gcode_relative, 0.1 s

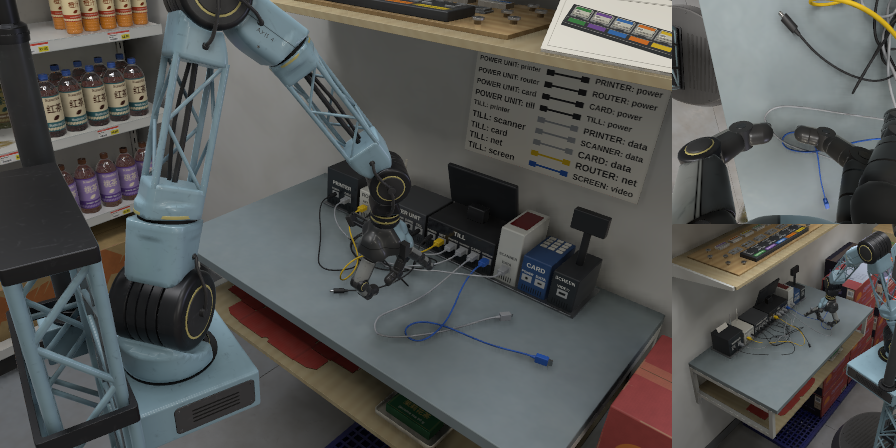R 533 23 97, 7 6 -100, 98 19 8, 25, tips 0 -26 158, 30 125 156, 0 23 160, -30 124 157. Base. Camera -126 -818 851, 47 73 -49, 85 -53 2

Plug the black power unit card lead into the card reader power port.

G91 G1 X2.1 Y10.2 Z2.7 A-0.4 B0.3 C-6.3 S25.3
